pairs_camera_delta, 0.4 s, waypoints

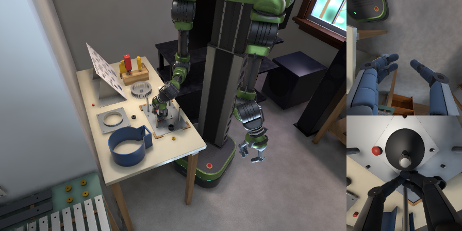R -84 10 1428, -2 71 71, 96 21 -18, 0, tips 0 -6 145, 12 0 144, -12 1 144. L 335 180 1004, -1 70 71, 65 54 -53, 25, tips 0 22 146, 12 -20 147, -12 -20 147. Base. Camera 1867, 1 -70 -71

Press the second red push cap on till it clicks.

R: position x=+1 y=-27 z=-28 rotation rx=+0.3 ry=+0.3 rz=-0.5 grip=+1 thumb thumb_x=+0 thumb_y=+4 thumb_z=-1 index index_x=+0 index_y=+1 index_z=+1 middle middle_x=+0 middle_y=+1 middle_z=+1 | L: position x=-2 y=+1 z=-1 rotation rx=+0.0 ry=+0.4 rz=+0.3 grip=+1 thumb thumb_x=+0 thumb_y=+1 thumb_z=+0 index index_x=+0 index_y=+0 index_z=+0 middle middle_x=+0 middle_y=-1 middle_z=+0 | base forward=+0 left=+0 turn_left=+0.0
